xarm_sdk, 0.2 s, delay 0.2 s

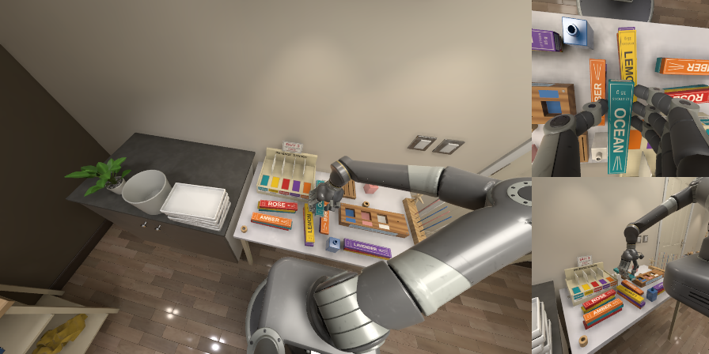R 479 4 165, -4 7 -100, -1 100 8, 37, tips 0 -31 176, 30 30 177, 0 29 178, -30 30 178. Base. Camera 12 173 950, 59 14 -79, 22 -97 0
arm.set_servo_cartesian([479.1, 3.6, 164.9, 175.7, -2.4, -179.4])
arm.set_gripper_position(209)
arm.move_thumb(0.0, -31.3, 175.6)
arm.move_index(30.3, 29.5, 177.5)
arm.move_middle(0.0, 29.4, 177.5)
arm.move_ring(-30.3, 29.5, 177.8)
base.move(0.0, 0.0, 0.0)

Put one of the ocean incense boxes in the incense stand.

arm.set_servo_cartesian([526.2, 106.4, 185.6, 175.7, -2.5, -179.4])
arm.set_gripper_position(126)
arm.move_thumb(0.0, -25.0, 174.2)
arm.move_index(30.3, 26.1, 176.7)
arm.move_middle(0.0, 25.7, 176.7)
arm.move_ring(-30.3, 25.2, 176.8)
